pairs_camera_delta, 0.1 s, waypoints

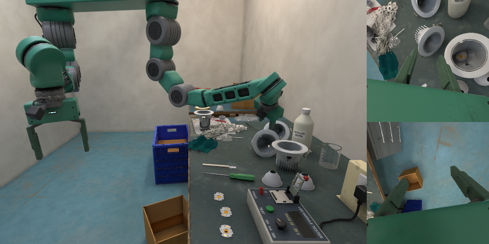R -330 78 561, 3 95 30, -93 14 -34, 104. L 366 7 898, 26 55 79, 51 62 -60, 46. Base. Camera 480, -3 -95 -31

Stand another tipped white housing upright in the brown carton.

R: position x=+0 y=+0 z=+0 | L: position x=-5 y=+19 z=+28 rotation rx=+6.2 ry=+1.0 rz=+2.1 | base forward=+0 left=+0 turn_left=+0.0
